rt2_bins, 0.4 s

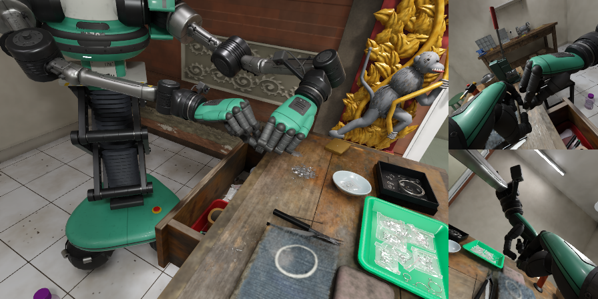R 600 347 203, 49 57 -66, 49 45 75, 0, tips 15 40 125, 17 51 126, 6 44 66, -10 41 60, -21 40 54. L 613 357 184, -10 -33 -94, -69 70 -17, 7, tips 18 -31 106, 18 -63 108, 6 -43 71, -10 -40 64, -22 -40 57. Camera 1006 128 461, -79 29 -53, 29 95 8

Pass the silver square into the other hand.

0 128 128 128 128 128 128 254 128 128 128 128 128 128 128 128 128 128 128 128 128 128 128 130 159 136 130 128 126 164 126 144 134 126 112 134 128 128 129 128 128 129 128 128 129
